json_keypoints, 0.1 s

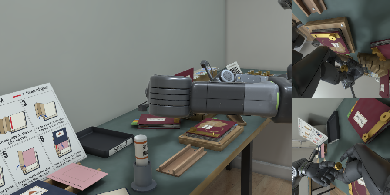R 500 -19 130, -25 97 5, 76 23 -60, 19, tips 15 23 124, 15 71 126, 7 43 74, -10 40 66, -21 39 60. L 495 4 130, 25 -97 -5, 59 11 80, 9, tips 15 -30 124, 16 -64 125, 6 -45 62, -10 -43 56, -22 -42 51. Base. Camera -94 1082 495, 57 -78 -26, -82 -57 -6
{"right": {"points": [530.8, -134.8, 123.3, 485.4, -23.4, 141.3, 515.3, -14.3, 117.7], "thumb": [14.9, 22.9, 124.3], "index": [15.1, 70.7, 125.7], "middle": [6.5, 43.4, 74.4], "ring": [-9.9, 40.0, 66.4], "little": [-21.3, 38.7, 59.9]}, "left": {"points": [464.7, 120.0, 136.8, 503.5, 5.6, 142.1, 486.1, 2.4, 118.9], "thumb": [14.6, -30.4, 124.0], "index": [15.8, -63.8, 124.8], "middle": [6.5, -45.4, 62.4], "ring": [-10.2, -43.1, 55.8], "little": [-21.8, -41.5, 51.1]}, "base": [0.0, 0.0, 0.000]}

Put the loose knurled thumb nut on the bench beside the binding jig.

{"right": {"points": [529.5, -129.2, 123.3, 484.4, -17.7, 140.9, 513.8, -8.8, 117.8], "thumb": [14.8, 23.0, 124.3], "index": [14.9, 70.6, 125.7], "middle": [6.5, 44.1, 74.5], "ring": [-10.6, 40.1, 66.4], "little": [-21.4, 38.7, 59.4]}, "left": {"points": [464.4, 119.7, 136.8, 500.4, 4.8, 138.5, 488.5, 2.5, 122.5], "thumb": [15.8, -41.3, 121.2], "index": [17.1, -54.0, 121.8], "ring": [-10.6, -42.8, 55.2], "little": [-21.4, -41.5, 51.1]}}
